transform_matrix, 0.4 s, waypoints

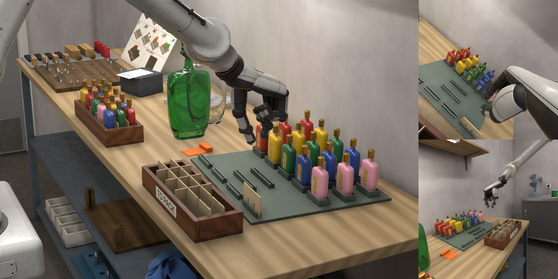R 751 138 189, 10 2 -99, 99 12 10, 6, tips 21 47 176, 22 86 178, 9 62 105, -14 57 93, -30 56 84. Base. Camera -34 -1171 742, 42 84 -35, 89 -45 0
matrix: -0.117 0.988 0.101 0.751 0.993 0.115 0.023 0.138 0.011 0.103 -0.995 0.189; gripper: 0.006; thumb: 0.021 0.047 0.176; index: 0.022 0.086 0.178; middle: 0.009 0.062 0.105; ring: -0.014 0.057 0.093; little: -0.030 0.056 0.084
base: 0.000 0.000 0.000

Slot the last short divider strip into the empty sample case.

matrix: 0.172 0.980 0.097 0.723 0.985 -0.171 -0.022 0.107 -0.005 0.099 -0.995 0.098; gripper: 0.007; thumb: 0.021 0.046 0.176; index: 0.022 0.085 0.178
